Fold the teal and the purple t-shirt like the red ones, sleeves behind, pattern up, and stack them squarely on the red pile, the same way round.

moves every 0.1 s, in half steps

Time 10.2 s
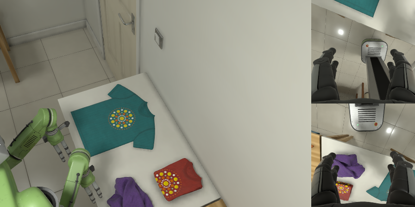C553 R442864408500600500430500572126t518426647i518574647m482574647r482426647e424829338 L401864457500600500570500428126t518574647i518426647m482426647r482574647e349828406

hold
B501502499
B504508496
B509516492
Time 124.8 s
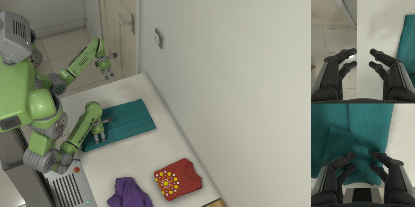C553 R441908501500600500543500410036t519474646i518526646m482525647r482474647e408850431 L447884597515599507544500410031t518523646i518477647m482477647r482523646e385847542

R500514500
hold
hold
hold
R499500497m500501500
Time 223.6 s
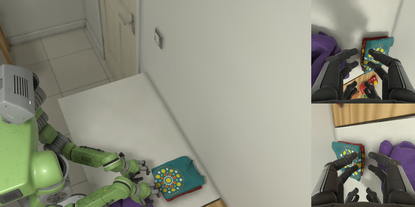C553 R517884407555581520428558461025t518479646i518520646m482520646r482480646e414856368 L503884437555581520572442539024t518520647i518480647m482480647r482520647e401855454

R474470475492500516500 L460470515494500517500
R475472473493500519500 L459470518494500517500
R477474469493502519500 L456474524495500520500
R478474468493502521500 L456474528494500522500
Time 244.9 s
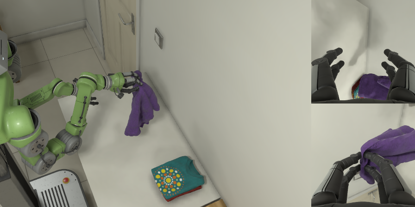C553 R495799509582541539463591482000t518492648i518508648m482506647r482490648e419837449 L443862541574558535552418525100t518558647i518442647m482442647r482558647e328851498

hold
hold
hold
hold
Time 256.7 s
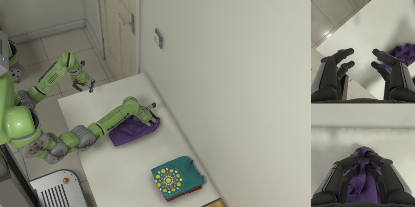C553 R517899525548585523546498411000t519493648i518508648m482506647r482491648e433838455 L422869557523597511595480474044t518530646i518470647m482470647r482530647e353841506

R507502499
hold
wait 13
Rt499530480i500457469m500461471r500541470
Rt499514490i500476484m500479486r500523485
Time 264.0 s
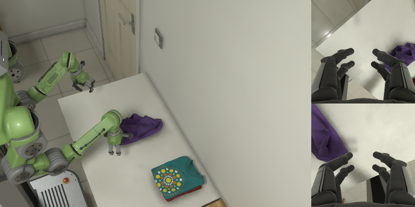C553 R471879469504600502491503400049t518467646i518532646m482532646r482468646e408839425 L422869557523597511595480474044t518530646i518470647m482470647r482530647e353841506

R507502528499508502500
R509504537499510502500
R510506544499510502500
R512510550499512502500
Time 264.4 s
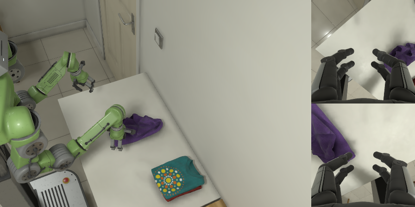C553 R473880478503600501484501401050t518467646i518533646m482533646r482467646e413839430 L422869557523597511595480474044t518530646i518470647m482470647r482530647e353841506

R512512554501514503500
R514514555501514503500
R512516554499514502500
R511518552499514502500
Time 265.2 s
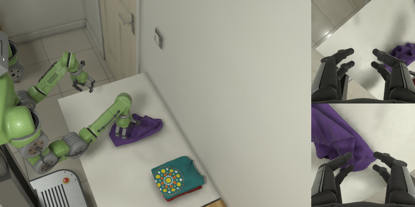C553 R479889501500600499465499406050t518467646i518533646m482533646r482467646e425839446 L422869557523597511595480474044t518530646i518470647m482470647r482530647e353841506

R511530553503514499500
R509534548503512499500
R507538538502508501500
R501540522
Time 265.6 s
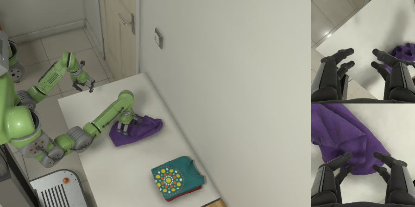C553 R480897511499600500458499409050t518467646i518533646m482533646r482467646e429838453 L422869557523597511595480474044t518530646i518470647m482470647r482530647e353841506

R498540508501502498500
R498536499
R499530497
R499524497
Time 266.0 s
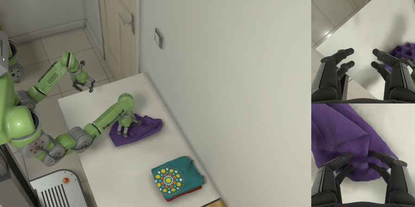C553 R480904511500600500457500410050t518467646i518533646m482533646r482467646e429840454 L422869557523597511595480474044t518530646i518470647m482470647r482530647e353841506

R499514497
R498506499
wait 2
R499498497
hold
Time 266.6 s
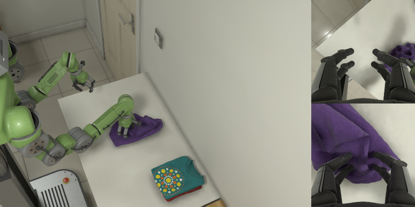C553 R480906511500600500457500410050t518467646i518533646m482533646r482467646e429841454 L422869557523597511595480474044t518530646i518470647m482470647r482530647e353841506

hold
Rt500503500i500497500m500497500r500503500
Rt500505500i500496500m500495500r500505500
Ri500496500
Rt500505500i500496500m500495500r500505500
Rt500505500i500496500m500496500r500505500
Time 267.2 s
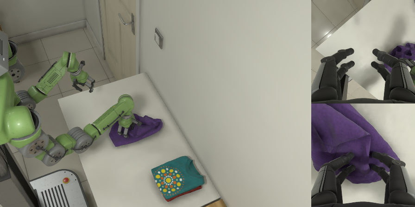C553 R480906511500600500457500410041t518472646i518529646m482528646r482472646e429841454 L422869557523597511595480474044t518530646i518470647m482470647r482530647e353841506

Rt500505500i500496500m500496500
Rt500505500i500496500m500496500r500504500
Rt500505500i500496500m500496500r500504500
Rt500505500i500496500m500496500r500504500
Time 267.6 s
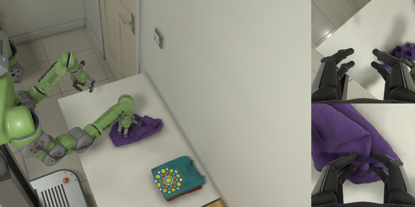C553 R480906511500600500457500410030t518478646i518524646m482523646r482477646e429841454 L422869557523597511595480474044t518530646i518470647m482470647r482530647e353841506

Rt500505500i500496500m500496500r500504500
Rt500505500i500496500m500496500r500504500
Rt500505500i500496500m500496500r500504500
Rt500505500i500496500m500496500r500504500
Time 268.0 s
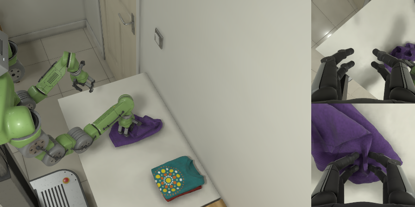C553 R480906511500600500457500410019t518484647i518519646m482518646r482481646e429841454 L422869557523597511595480474044t518530646i518470647m482470647r482530647e353841506

Rt500505500i500496500m500496500r500504500
Rt500505500i500496500m500496500r500505500
Rt500505500i500496500m500496500r500505500
Rt500505500i500496500m500496500r500505500
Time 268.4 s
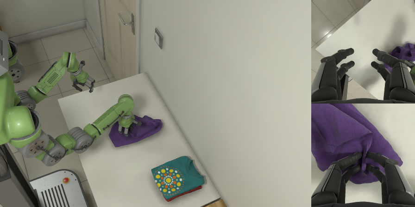C553 R480906511500600500457500410009t518490647i518515646m482514646r482486646e429841454 L422869557523597511595480474044t518530646i518470647m482470647r482530647e353841506

Rt500505500i500496500m500496500r500505500
Rt500505500i500496500m500496500r500505500
Rt500505500i500496500m500496500r500505500
Rt500505500i500495500m500495500r500505500
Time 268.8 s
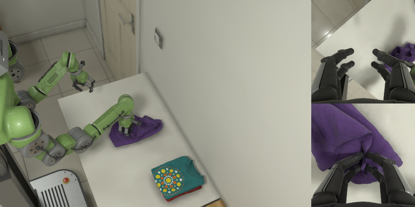C553 R480906511500600500457500410000t518495648i518512647m482509647r482492647e429841454 L422869557523597511595480474044t518530646i518470647m482470647r482530647e353841506

Ri500494500m500495500r500505500
Rm500494500r500506500
Rt500503498i500497499m500493499r500508499
Rm500492499
Rt500511495i500486494m500486494r500514493
Rt500522488i500470484m500471482r500530481
Rt500531480i500458472m500458469r500542468
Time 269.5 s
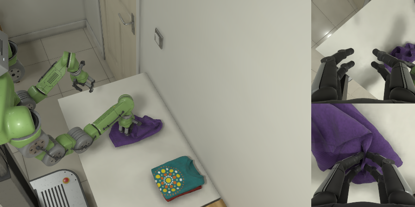C553 R480906511500600500457500410000t518497648i518511648m482508648r482493648e429841454 L422869557523597511595480474044t518530646i518470647m482470647r482530647e353841506

Rt500533478i500455468m500457466r500545465
R499498497t500532478
hold
Rm500457467
R499498497
R499496497
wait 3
R497498497
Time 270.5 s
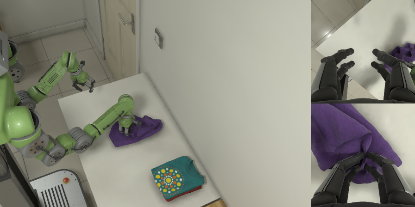C553 R480905511500600500457500410000t518497648i518511648m482508648r482493648e429841454 L422869557523597511595480474044t518530646i518470647m482470647r482530647e353841506

hold
hold
hold
R498498499
hold
hold
R499498497
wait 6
R499496497
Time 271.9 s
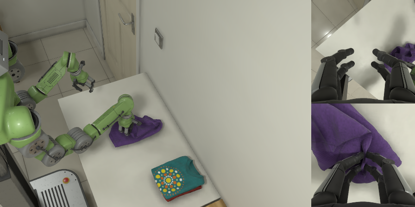C553 R480905511500600500457500410000t518497648i518511648m482508648r482493648e429841453 L422869557523597511595480474044t518530646i518470647m482470647r482530647e353841506

R499492497
R499486497501500498500
R496480498502500496500
R496472498503500497500
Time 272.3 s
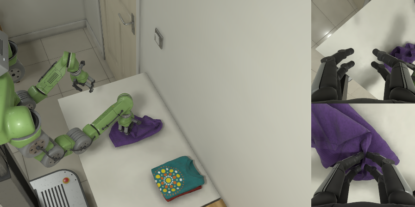C553 R480902511502600501457501410000t518497648i518511648m482508648r482493648e428841453 L422869557523597511595480474044t518530646i518470647m482470647r482530647e353841506

R496466498504500495500
R495460497503500495500
R495454497503500493500
R494446499504500491500
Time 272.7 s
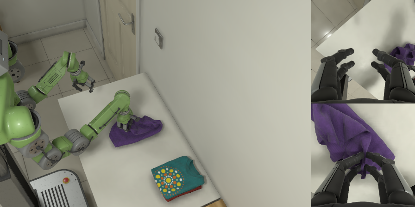C553 R479893511506600504457506410000t518497648i518511648m482508648r482493648e426841451 L422869557523597511595480474044t518530646i518470647m482470647r482530647e353841506

R494440499505500489500
R494434499506500487500
R492430498507502485500
R491428500508504482500
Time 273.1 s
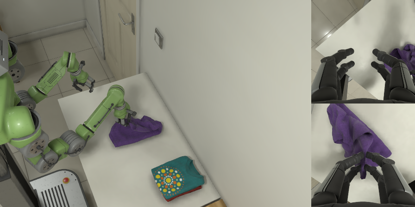C553 R478879511517598508458515411000t518497648i518511648m482508648r482493648e422840449 L422869557523597511595480474044t518530646i518470647m482470647r482530647e353841506

R490426502510504478500
R491426505513506477500
R490426507513506477500
R490428507515508476500
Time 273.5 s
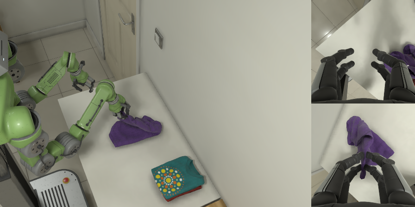C553 R477863513533593516458530414000t518497648i518511648m482508648r482493649e417840447 L422869557523597511595480474044t518530646i518470647m482470647r482530647e353841506

R489428506515508476500
R489428506515508476500
R490428508515508476500
R491428509517508477500
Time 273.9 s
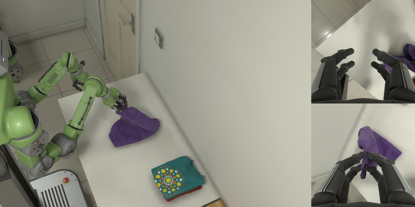C553 R476848515550583524460547421000t519497648i518511648m482508648r482493649e413840445 L422869557523597511595480474044t518530646i518470647m482470647r482530647e353841506

R490428507516508479500
R493426506516506481500
R493426506513506482500
R493428506513506482500
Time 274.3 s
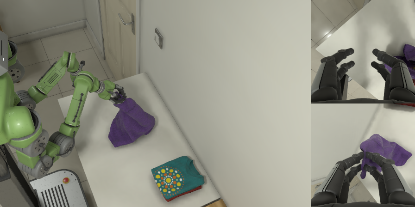C553 R474832517562573530464560429000t519497648i518511648m482508648r482493649e411839447 L422869557523597511595480474044t518530646i518470647m482470647r482530647e353841506

R493428506515504483500
R493426506515504483500
R493426506513504482500
R493428506513504482500
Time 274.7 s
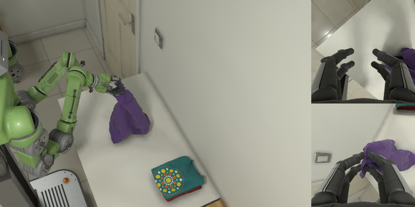C553 R474817519572561534470571436000t518498647i518512648m482508648r482493649e409837449 L422869557523597511595480474044t518530646i518470647m482470647r482530647e353841506

R494428504514504484500
R494426504514504484500
R493426506514504484500
R493428506513502486500
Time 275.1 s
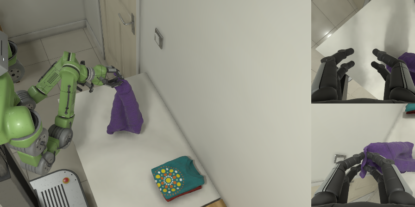C553 R473801520579549538477580445000t518499646i518511648m482508648r482493649e409834454 L422869557523597511595480474044t518530646i518470647m482470647r482530647e353841506

R496430505513502486500
R497434503510502487500
R494438504510502487500
R495444502510502489500
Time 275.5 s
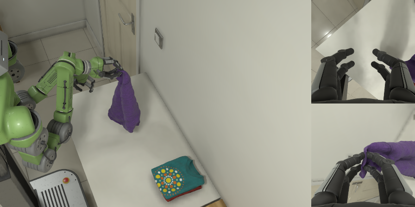C553 R472788522583539540483586451000t518500646i518511648m482508647r482492649e408829458 L422869557523597511595480474044t518530646i518470647m482470647r482530647e353841506

R495452502509502491500
R497458501508500493500
R497464501505500494500
R496472498504500495500
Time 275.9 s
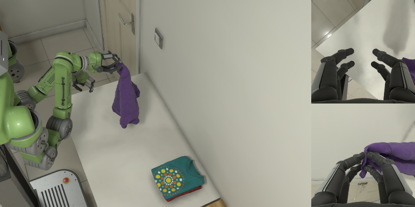C553 R472779523585533541487588455000t518500646i518511648m482508647r482492649e408826461 L422869557523597511595480474044t518530646i518470647m482470647r482530647e353841506

R496478498504500495500
R497484497
R499488497
R499494497
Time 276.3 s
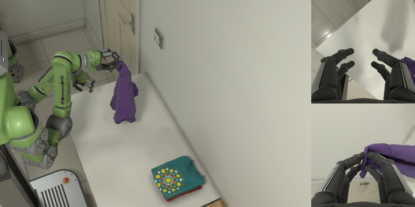C553 R472776523586531541489589456000t518500646i518511648m482507647r482492649e408825463 L422869557523597511595480474044t518530646i518470647m482470647r482530647e353841506

hold
hold
hold
hold
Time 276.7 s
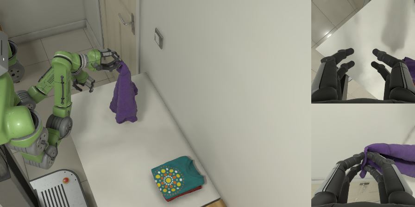C553 R472776523586531541489589456000t518500646i518511648m482508647r482492649e408825463 L422869557523597511595480474044t518530646i518470647m482470647r482530647e353841506

R498498495
hold
hold
hold
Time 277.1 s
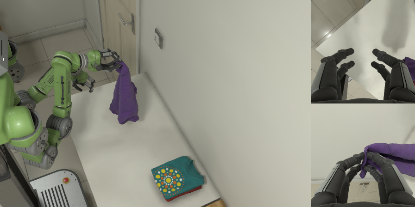C553 R472776523586531541489589456000t518500646i518511648m482508647r482492649e408825463 L422869557523597511595480474044t518530646i518470647m482470647r482530647e353841506

hold
hold
hold
hold
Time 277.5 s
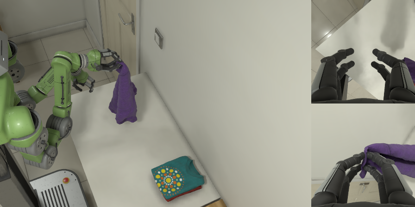C553 R472776523586531541489589456000t518500646i518511648m482508647r482492649e408825463 L422869557523597511595480474044t518530646i518470647m482470647r482530647e353841506

hold
hold
hold
hold
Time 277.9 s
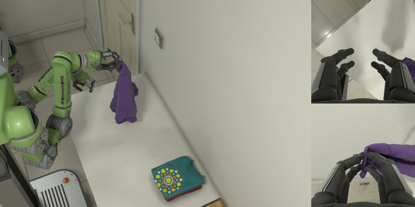C553 R472776523586531541489589456000t518500646i518511648m482508647r482492649e408825463 L422869557523597511595480474044t518530646i518470647m482470647r482530647e353841506

hold
hold
hold
hold
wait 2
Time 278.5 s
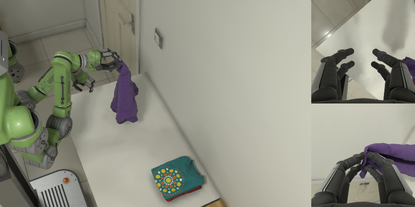C553 R472776523586531541489589456000t518500646i518511648m482508647r482492649e408825463 L422869557523597511595480474044t518530646i518470647m482470647r482530647e353841506

hold
hold
hold
hold
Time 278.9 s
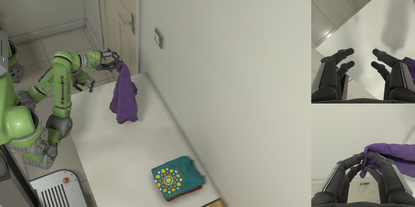C553 R472776523586531541489589456000t518500646i518511648m482508647r482492649e408825463 L422869557523597511595480474044t518530646i518470647m482470647r482530647e353841506

hold
hold
hold
hold
R497502497
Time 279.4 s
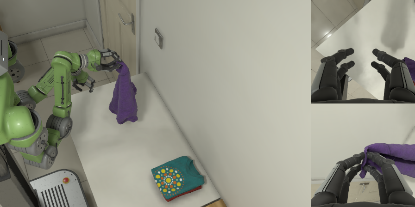C553 R472776523586531541489589456000t518500646i518511648m482508647r482492649e408825463 L422869557523597511595480474044t518530646i518470647m482470647r482530647e353841506

R496504500
R496508505
R494514508
R491520509499500502500
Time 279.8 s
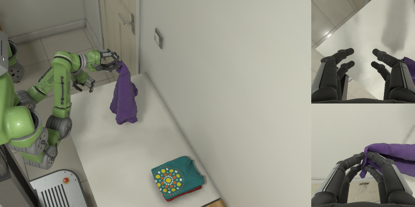C553 R471778524586531541489589456000t518500646i518511648m482508647r482492649e408826462 L422869557523597511595480474044t518530646i518470647m482470647r482530647e353841506

R489526510
R488530512498500504500
R489534510
R490538507498500504500
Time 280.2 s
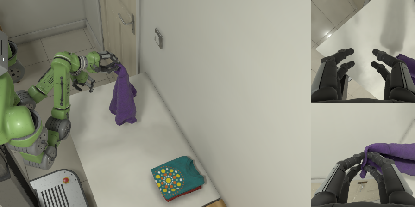C553 R469785527585533541487588455000t518500646i518511648m482508647r482492649e406829461 L422869557523597511595480474044t518530646i518470647m482470647r482530647e353841506

R491542500497500505500
R494542489497500507500
R498546475498500508500
R504546458498500508500
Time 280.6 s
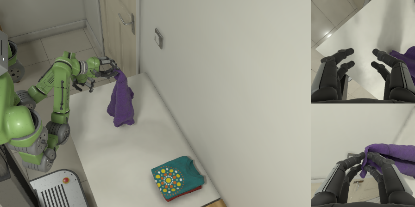C553 R468795526583538540483587454000t518500646i518511648m482508647r482492649e405834457 L422869557523597511595480474044t518530646i518470647m482470647r482530647e353841506

R508548444496502509500
R509548438495500511500
R510548436495500511500
R510548441493500510500
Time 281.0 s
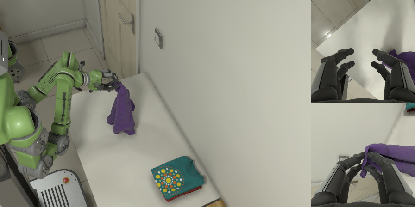C553 R470805514580545539477584451000t518500646i518511648m482508647r482492649e405839446 L422869557523597511595480474044t518530646i518470647m482470647r482530647e353841506

R510550445493502510500
R509550447495502511500
R508550449495500511500
R506550450494500513500
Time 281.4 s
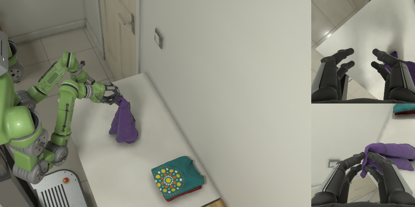C553 R472816503576553537470580448000t518500646i518511648m482508648r482493649e404844436 L422869557523597511595480474044t518530646i518470647m482470647r482530647e353841506

R506550450494502513500
R508552449494502513500
R508552449492500512500
R507550451492500512500
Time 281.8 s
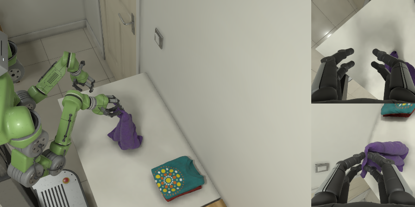C553 R473828492571561535463575445000t518500646i518511648m482508648r482493649e402847427 L422869557523597511595480474044t518530646i518470647m482470647r482530647e353841506

R507550451494500513500
R507552451494500513500
R508552449493502515500
R508550449491502514500
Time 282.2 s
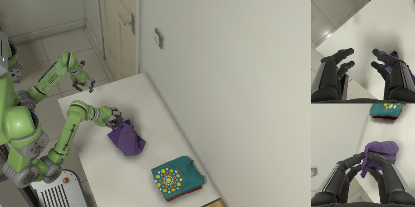C553 R475839482565569532456568441000t518500646i518511648m482508648r482493649e398850420 L422869557523597511595480474044t518530646i518470647m482470647r482530647e353841506

R509550451491500514500
R509550451493500515500
R507550451493500515500
R508550449491502514500
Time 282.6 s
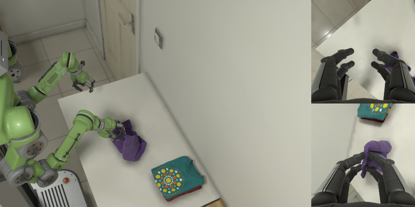C553 R477850471557577528450560438000t518500646i518511648m482508648r482493649e395851416 L422869557523597511595480474044t518530646i518470647m482470647r482530647e353841506

R508552449491502516500
R508550449492500516500
R507550451492500516500
R509550451491500516500
